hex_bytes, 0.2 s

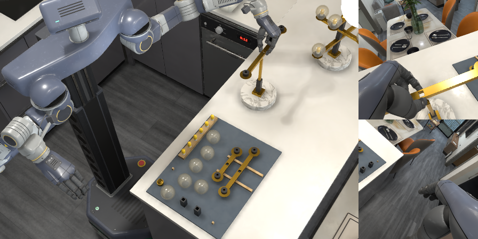R -431 1222 683, 0 100 0, 85 -1 -52, 96, tips 15 -12 123, 21 106 124, 4 106 125, -13 107 122, -28 104 102. L 243 1326 1303, -21 93 -31, -83 0 55, 4, tips 15 -34 124, 16 -60 125, 7 -45 63, -11 -43 56, -22 -42 51. Base. Camera 1614, -6 80 59, 100 8 0

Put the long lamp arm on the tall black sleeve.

8008008008008008000008008008008008008008008008008008008008008008007F28258928068007F3FFF800800800800800800800800800800800800800800800800800800
